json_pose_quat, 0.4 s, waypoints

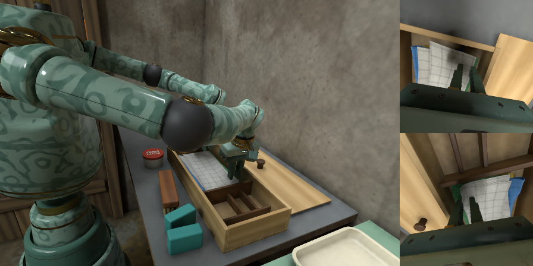R 553 -176 859, -2 14 -99, -100 -9 1, 16. L 534 27 861, 0 13 -99, 100 10 1, 16. Base. Camera 242 -729 1263, 30 87 -39, 95 -31 3
{"right": {"position": [0.553, -0.176, 0.859], "rotation": [0.043, -0.735, 0.674, 0.053], "gripper": 0.016}, "left": {"position": [0.534, 0.027, 0.861], "rotation": [0.045, -0.671, -0.739, -0.045], "gripper": 0.016}, "base": [0.000, 0.000, 0.000]}

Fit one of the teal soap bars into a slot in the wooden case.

{"right": {"position": [0.527, -0.186, 0.946]}, "left": {"position": [0.511, 0.030, 0.948], "rotation": [0.044, -0.671, -0.739, -0.046]}}
